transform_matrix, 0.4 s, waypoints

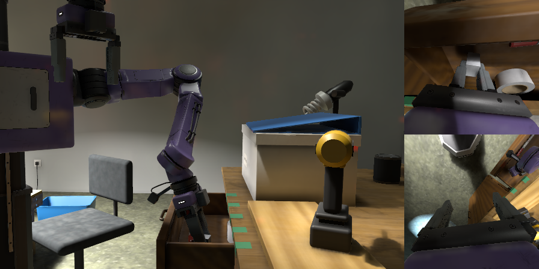R 419 67 1147, 0 0 -100, 0 100 0, 94. L 442 350 764, 29 17 -94, -49 87 1, 27. Camera 1048 -234 1100, -72 69 -9, 69 72 1
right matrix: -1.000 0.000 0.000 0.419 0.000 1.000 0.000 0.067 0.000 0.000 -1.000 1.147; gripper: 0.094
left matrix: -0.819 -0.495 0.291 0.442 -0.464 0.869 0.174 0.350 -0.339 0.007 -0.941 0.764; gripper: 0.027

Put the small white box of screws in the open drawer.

left matrix: -0.816 -0.495 0.297 0.442 -0.466 0.869 0.168 0.349 -0.341 -0.001 -0.940 0.739; gripper: 0.023
